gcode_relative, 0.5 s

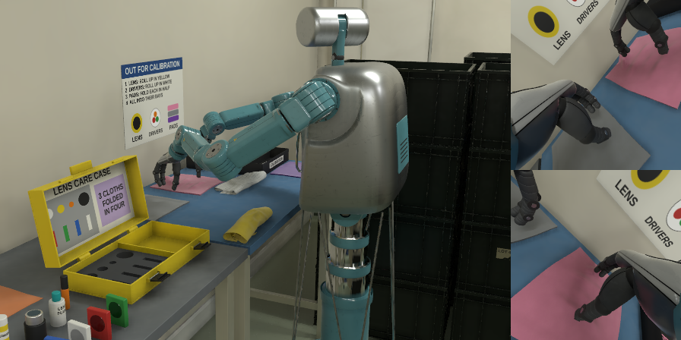R 657 -105 873, 2 0 -100, 100 3 2, 81, tips 15 -1 125, 21 95 126, 4 95 125. L 627 77 880, 8 -3 -100, -96 28 -8, 44, tips 15 -18 124, 21 -76 125, 4 -77 125. Base. Camera -431 1766 1462, 38 -89 -26, -92 -40 1

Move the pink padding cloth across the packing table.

T1 G91 G1 X-2.4 Y6.9 Z2.0 A0.0 B-0.1 C0.8 S65.7
T1 M100 (thumb) 0.2 11.8 1.0
T1 M100 (index) 0.0 -8.8 1.2
T1 M100 (middle) 0.1 -4.5 0.0
T2 G91 G1 X13.0 Y5.4 Z-1.4 A0.3 B1.3 C5.0 S44.0
